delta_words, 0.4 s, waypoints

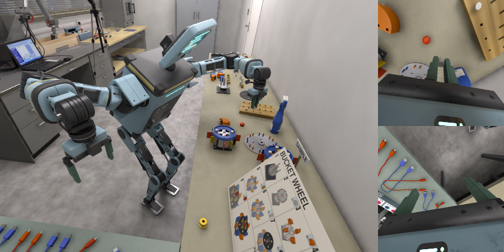R -287 469 438, 0 100 0, 54 0 84, 110. L 427 568 1065, 1 100 1, 91 -1 41, 14. Base. Camera 708, 2 57 82, 100 -3 0

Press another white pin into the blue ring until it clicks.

R right 0 L left 100 up 1 near 116 cw 14 close 14
